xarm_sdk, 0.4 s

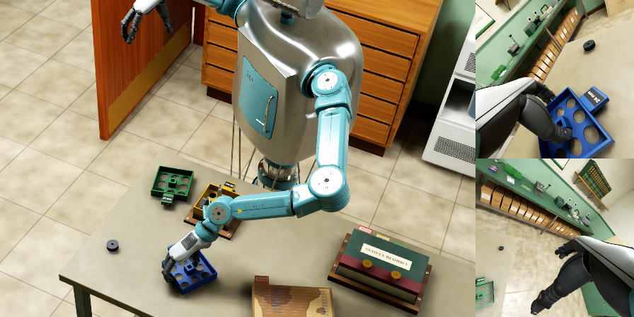R 470 -51 517, 0 0 -100, 100 0 0, 96, tips 15 -12 123, 21 106 124, 4 106 125. L 555 344 28, 0 0 -100, -100 -7 0, 63, tips 15 -8 125, 21 -87 126, 4 -86 126. Base. Camera 1111 1349 1530, -41 -60 -68, -86 50 9
right.set_servo_cartesian([469.8, -51.1, 516.7, -179.8, -0.1, 90.1])
right.set_gripper_position(850)
right.move_thumb(15.0, -12.0, 123.1)
right.move_index(21.2, 105.6, 124.3)
right.move_middle(4.0, 106.3, 125.3)
left.set_servo_cartesian([555.3, 343.6, 28.0, 179.9, 0.1, -86.1])
left.set_gripper_position(559)
left.move_thumb(15.1, -8.3, 124.9)
left.move_index(21.0, -86.7, 125.9)
left.move_middle(3.9, -86.4, 125.5)
base.move(0.0, 0.0, 0.0)

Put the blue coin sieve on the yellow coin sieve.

left.set_servo_cartesian([554.9, 343.6, 32.2, 180.0, 0.1, -86.1])
left.set_gripper_position(402)
left.move_thumb(17.4, -42.4, 118.1)
left.move_index(20.1, -67.7, 123.9)
left.move_middle(3.8, -74.5, 123.2)
